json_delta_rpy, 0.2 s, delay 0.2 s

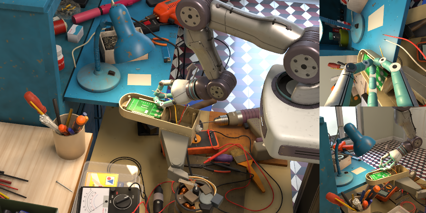R 425 -145 47, 77 -31 -56, -45 35 -82, 4, tips 0 -6 121, 8 5 122, -10 6 123. Camera 310 1024 1103, 7 -73 -68, -99 -13 4

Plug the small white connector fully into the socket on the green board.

{"arm": {"position": {"x": 1.0, "y": -2.5, "z": 3.5}, "rotation": {"roll": 1.0, "pitch": 2.4, "yaw": -0.5}, "grip": 0.15, "thumb": {"thumb_x": 0.0, "thumb_y": -10.2, "thumb_z": 2.0}, "index": {"index_x": 10.0, "index_y": 5.0, "index_z": 3.0}, "middle": {"middle_x": -11.2, "middle_y": 6.5, "middle_z": 2.8}}}
